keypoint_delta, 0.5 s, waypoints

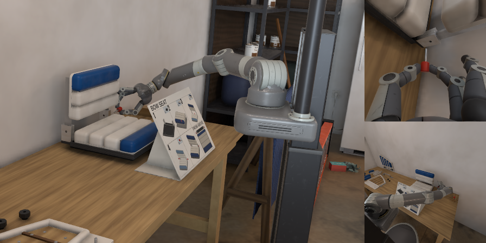R -265 585 2193, -76 52 -38, -60 -79 12, 14, tips 0 -21 175, 30 95 176, 0 17 177, -30 102 174. Base. Camera 679, 2 28 96, 100 -7 0

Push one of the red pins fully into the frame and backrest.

R483518503487472489505495489t500521491i500500500m500468483r500507496 B500500500
